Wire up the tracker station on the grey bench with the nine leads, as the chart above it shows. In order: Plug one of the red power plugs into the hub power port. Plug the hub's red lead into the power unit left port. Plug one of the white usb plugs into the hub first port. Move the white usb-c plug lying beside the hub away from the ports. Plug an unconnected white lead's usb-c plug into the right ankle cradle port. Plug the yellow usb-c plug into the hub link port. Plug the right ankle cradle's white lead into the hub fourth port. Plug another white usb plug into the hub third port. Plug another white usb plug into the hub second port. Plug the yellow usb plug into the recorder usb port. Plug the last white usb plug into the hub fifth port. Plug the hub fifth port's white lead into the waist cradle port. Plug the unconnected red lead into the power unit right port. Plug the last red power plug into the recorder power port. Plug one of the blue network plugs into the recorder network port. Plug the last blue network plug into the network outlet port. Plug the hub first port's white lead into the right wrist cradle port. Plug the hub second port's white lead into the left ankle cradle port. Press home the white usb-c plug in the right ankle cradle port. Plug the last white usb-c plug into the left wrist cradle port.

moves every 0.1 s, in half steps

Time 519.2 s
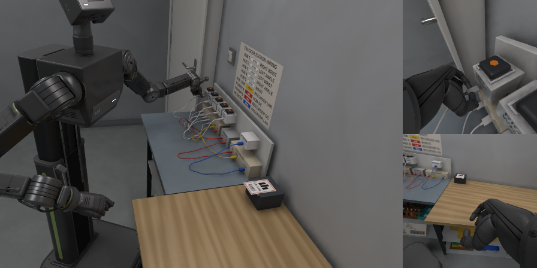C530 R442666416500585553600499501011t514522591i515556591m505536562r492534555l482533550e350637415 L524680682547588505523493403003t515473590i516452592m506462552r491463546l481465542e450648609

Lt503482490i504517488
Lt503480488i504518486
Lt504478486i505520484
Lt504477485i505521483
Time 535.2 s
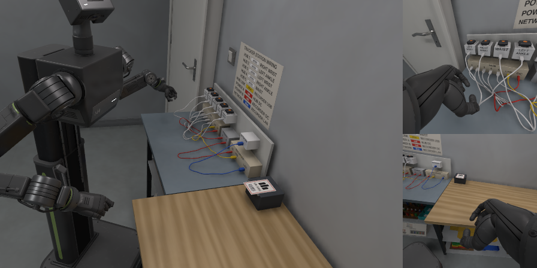C530 R442666416500585553600499501011t514522591i515556591m505536562r492534555l482533550e350637416 L482671637547585476454501411011t514477590i514444591m506464562r492467555l482467550e391657586

hold
hold
hold
hold
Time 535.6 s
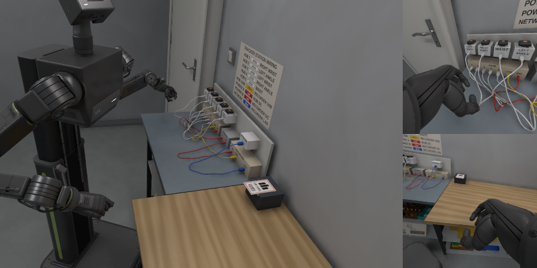C530 R442666416500585553600499501011t514522591i515556591m505536562r492534555l482533550e350637416 L482671637547585476454500411011t514477590i514444591m506464562r492467555l482467550e391657586

done
